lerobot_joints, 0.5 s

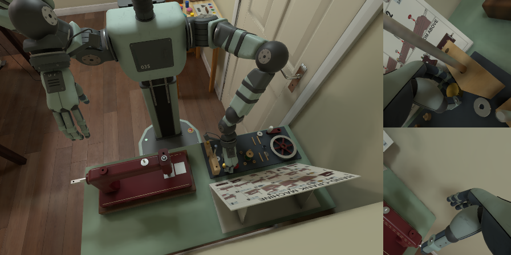R joints 161 38 65 111 78 -24 -21, 438 -185 478, 0 0 -100, 100 0 0, 81, tips 13 -10 103, 18 89 104, 3 90 105, -11 90 102. L joints 108 27 20 113 14 40 -24, 478 215 25, 1 1 -100, -100 1 -1, 21, tips 13 -21 105, 20 -55 106, 5 -55 105, -8 -34 52. Torso joints 781. Base. Camera 750 -7 849, -52 13 -85, 24 97 0
{"right_j1.pos": 161.3, "right_j2.pos": 38.0, "right_j3.pos": 64.7, "right_j4.pos": 110.6, "right_j5.pos": 77.8, "right_j6.pos": -23.7, "right_j7.pos": -20.8, "right_grip.pos": 100, "right_thumb_x.pos": 12.5, "right_thumb_y.pos": -10.3, "right_thumb_z.pos": 103.3, "right_index_x.pos": 17.8, "right_index_y.pos": 89.0, "right_index_z.pos": 104.3, "right_middle_x.pos": 3.3, "right_middle_y.pos": 89.6, "right_middle_z.pos": 105.3, "right_ring_x.pos": -10.5, "right_ring_y.pos": 89.9, "right_ring_z.pos": 102.2, "left_j1.pos": 107.8, "left_j2.pos": 27.1, "left_j3.pos": 20.2, "left_j4.pos": 112.7, "left_j5.pos": 13.6, "left_j6.pos": 39.8, "left_j7.pos": -23.9, "left_grip.pos": 26, "left_thumb_x.pos": 12.5, "left_thumb_y.pos": -21.1, "left_thumb_z.pos": 104.6, "left_index_x.pos": 19.6, "left_index_y.pos": -55.1, "left_index_z.pos": 105.5, "left_middle_x.pos": 5.1, "left_middle_y.pos": -54.9, "left_middle_z.pos": 105.0, "left_ring_x.pos": -8.2, "left_ring_y.pos": -33.8, "left_ring_z.pos": 51.5, "t1.pos": 781.4, "forward.pos": 0.0, "left.pos": 0.0, "turn_left.pos": 0.0}

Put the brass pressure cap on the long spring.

{"right_j1.pos": 161.4, "right_j2.pos": 38.0, "right_j3.pos": 64.7, "right_j4.pos": 110.7, "right_j5.pos": 77.8, "right_j6.pos": -23.7, "right_j7.pos": -20.7, "right_grip.pos": 100, "right_thumb_x.pos": 12.5, "right_thumb_y.pos": -10.3, "right_thumb_z.pos": 103.3, "right_index_x.pos": 17.8, "right_index_y.pos": 89.0, "right_index_z.pos": 104.3, "right_middle_x.pos": 3.3, "right_middle_y.pos": 89.6, "right_middle_z.pos": 105.3, "right_ring_x.pos": -10.6, "right_ring_y.pos": 89.9, "right_ring_z.pos": 102.2, "left_j1.pos": 113.5, "left_j2.pos": 28.5, "left_j3.pos": 19.8, "left_j4.pos": 116.8, "left_j5.pos": 15.4, "left_j6.pos": 38.4, "left_j7.pos": -23.4, "left_grip.pos": 8, "left_thumb_x.pos": 13.6, "left_thumb_y.pos": -33.3, "left_thumb_z.pos": 101.5, "left_index_x.pos": 18.7, "left_index_y.pos": -48.6, "left_index_z.pos": 103.5, "left_middle_x.pos": 5.1, "left_middle_y.pos": -50.4, "left_middle_z.pos": 103.3, "left_ring_x.pos": -8.2, "left_ring_y.pos": -34.8, "left_ring_z.pos": 48.1, "t1.pos": 781.5, "forward.pos": -0.1, "left.pos": 0.0, "turn_left.pos": 0.0}
